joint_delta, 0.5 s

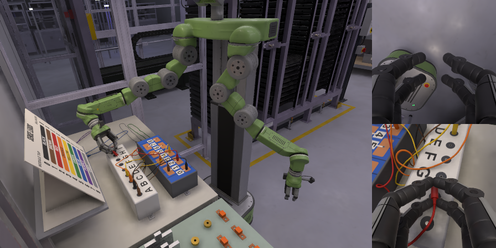R joints 16 45 27 10 94 -131 25, 618 -171 954, -11 76 -64, 99 15 0, 0, tips 19 -6 146, 18 5 146, -18 9 146, -18 -8 146. L joints 105 -35 71 31 158 79 -100, 4 489 670, 0 1 -100, 89 47 0, 24, tips 18 20 146, 18 -20 147, -18 -20 147, -18 20 147. Torso joints 738. Base. Camera 917 777 1586, -56 -67 -49, -75 66 -6

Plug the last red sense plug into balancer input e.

R393534539514384410494500t500508496i500488494m500487495r500513494 L500500500500500500499499i500500500m500500500r500500500 B500500500
